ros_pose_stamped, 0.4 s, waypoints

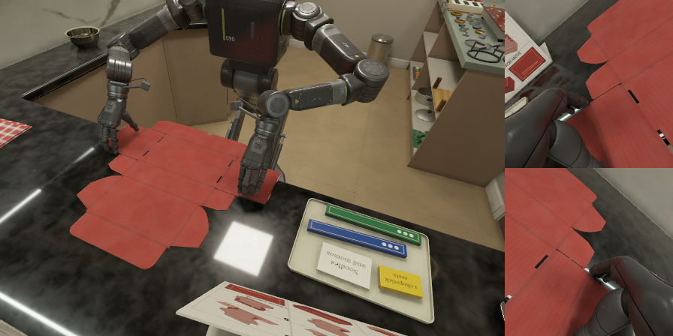R 529 -229 19, -7 5 -100, 100 2 -7, 96, tips 15 -12 123, 21 106 124, 4 108 125, -13 107 122, -28 104 102. L 528 226 32, -8 -5 -100, -100 -1 8, 96, tips 15 12 123, 21 -106 124, 4 -111 125, -13 -107 122, -28 -104 102. Base. Camera 1055 417 621, -67 -23 -71, -37 93 4
right_pose: {position: {x: 0.5285, y: -0.2287, z: 0.0190}, orientation: {x: -0.699, y: -0.713, z: 0.008, w: 0.043}}
right_gripper: {position: 0.0960}
right_thumb: {thumb_x: 0.0150, thumb_y: -0.0122, thumb_z: 0.1230}
right_index: {index_x: 0.0211, index_y: 0.1060, index_z: 0.1241}
right_middle: {middle_x: 0.0042, middle_y: 0.1080, middle_z: 0.1250}
right_ring: {ring_x: -0.0125, ring_y: 0.1067, ring_z: 0.1216}
right_little: {little_x: -0.0281, little_y: 0.1044, little_z: 0.1022}
left_pose: {position: {x: 0.5282, y: 0.2263, z: 0.0317}, orientation: {x: 0.712, y: -0.700, z: -0.009, w: 0.046}}
left_gripper: {position: 0.0960}
left_thumb: {thumb_x: 0.0151, thumb_y: 0.0122, thumb_z: 0.1230}
left_index: {index_x: 0.0211, index_y: -0.1060, index_z: 0.1241}
left_middle: {middle_x: 0.0038, middle_y: -0.1113, middle_z: 0.1250}
left_ring: {ring_x: -0.0125, ring_y: -0.1069, ring_z: 0.1216}
left_little: {little_x: -0.0281, little_y: -0.1044, little_z: 0.1022}
base: {forward: 0.0000, left: 0.0000, turn_left: 0.000}

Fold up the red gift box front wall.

right_pose: {position: {x: 0.5273, y: -0.2291, z: 0.0172}, orientation: {x: -0.699, y: -0.713, z: 0.011, w: 0.048}}
right_thumb: {thumb_x: 0.0149, thumb_y: -0.0120, thumb_z: 0.1231}
right_index: {index_x: 0.0211, index_y: 0.1056, index_z: 0.1243}
right_middle: {middle_x: 0.0042, middle_y: 0.1080, middle_z: 0.1260}
left_pose: {position: {x: 0.5479, y: 0.2363, z: 0.0197}, orientation: {x: 0.700, y: -0.712, z: -0.014, w: 0.051}}
left_thumb: {thumb_x: 0.0151, thumb_y: 0.0120, thumb_z: 0.1231}
left_index: {index_x: 0.0211, index_y: -0.1057, index_z: 0.1242}
left_middle: {middle_x: 0.0038, middle_y: -0.1068, middle_z: 0.1250}
base: {forward: -0.0005, left: 0.0000, turn_left: 0.000}
